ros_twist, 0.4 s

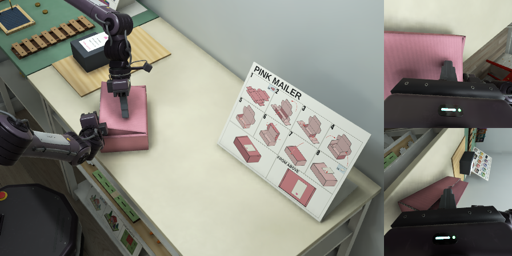R 421 -6 883, 1 91 -42, -14 42 90, 0. L 517 -4 904, 3 -45 -89, -2 -89 45, 0. Base. Camera 649 -1207 2090, 5 69 -73, 100 -7 0

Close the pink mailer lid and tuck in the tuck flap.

right_twist: {linear: {x: -0.049, y: -0.025, z: 0.052}, angular: {x: 0.00, y: 0.00, z: 0.00}}
right_gripper: {position: 0.000}
left_twist: {linear: {x: -0.005, y: 0.001, z: -0.027}, angular: {x: -0.01, y: 0.01, z: 0.02}}
left_gripper: {position: 0.000}
cmd_vel: {linear: {x: 0.000, y: 0.000}, angular: {z: 0.000}}
